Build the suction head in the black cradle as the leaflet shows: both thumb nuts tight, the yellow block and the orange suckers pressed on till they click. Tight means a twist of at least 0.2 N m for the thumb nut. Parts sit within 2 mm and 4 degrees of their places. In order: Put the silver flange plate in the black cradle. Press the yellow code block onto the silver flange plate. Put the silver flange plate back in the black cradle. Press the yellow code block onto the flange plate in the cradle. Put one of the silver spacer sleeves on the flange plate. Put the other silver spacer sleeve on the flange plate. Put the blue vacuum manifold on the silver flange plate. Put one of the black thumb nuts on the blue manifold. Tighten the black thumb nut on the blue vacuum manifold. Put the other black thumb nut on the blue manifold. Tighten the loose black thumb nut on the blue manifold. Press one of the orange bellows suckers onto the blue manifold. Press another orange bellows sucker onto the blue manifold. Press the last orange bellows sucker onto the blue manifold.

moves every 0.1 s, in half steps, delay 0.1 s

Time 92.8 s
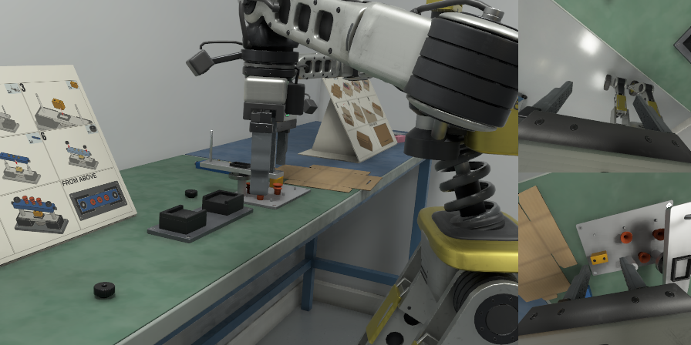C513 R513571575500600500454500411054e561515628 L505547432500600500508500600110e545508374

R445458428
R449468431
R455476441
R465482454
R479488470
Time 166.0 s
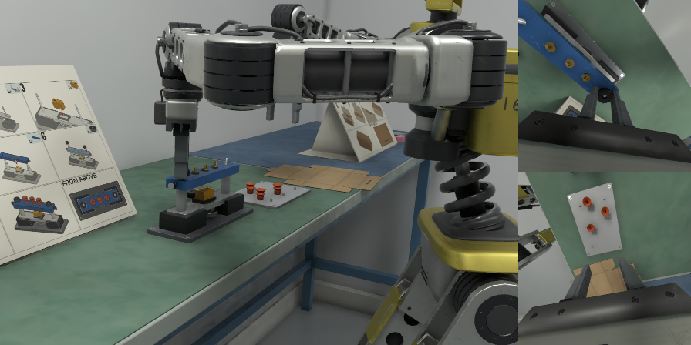C513 R517547578500600500411500546050e565509629 L472562493500600500497500400024e497513426

L500498500500610500500e499492498
L500498500500610500500
L500498500500602500500
L500498500500564500500
L500498500500524500500
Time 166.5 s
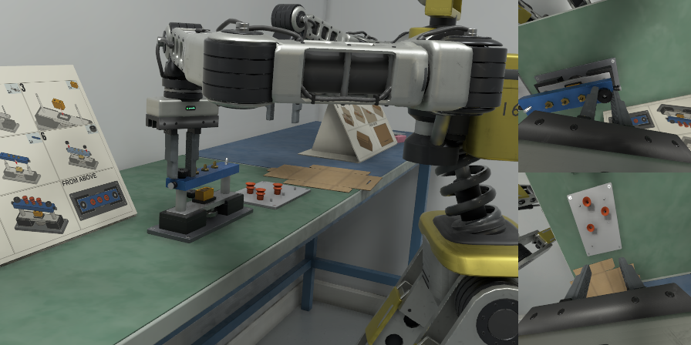C513 R517547578500600500411500546050e565510629 L472562493500600500420500440024e497512426

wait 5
L502496499
hold
hold
hold
L500496500500500500514
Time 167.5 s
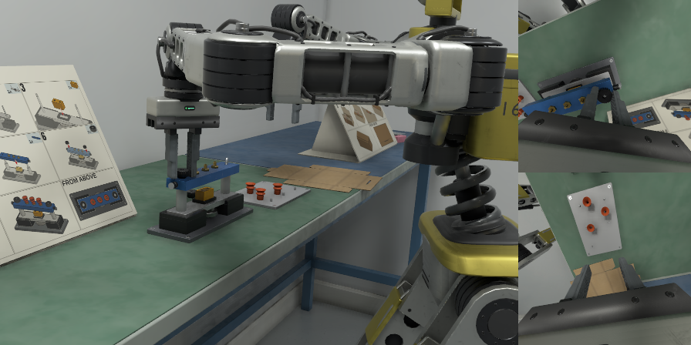C513 R517547578500600500411500546050e565510629 L472562493500600500414500449024e497512426

L500496500500500500511
hold
hold
L500502500500476500500
L500502500500432500500
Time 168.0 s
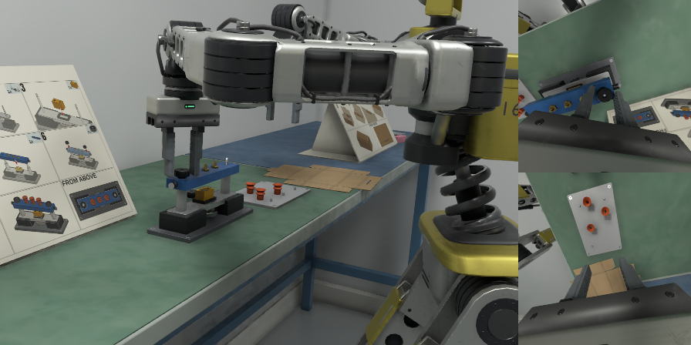C513 R517547578500600500411500546050e565510629 L472561493500600500414500448034e497512426

L500502500500402500500e501498497
L500502500500394500500
L500502500500392500500
L500502500500392500500
L500500500500392500500e500500500
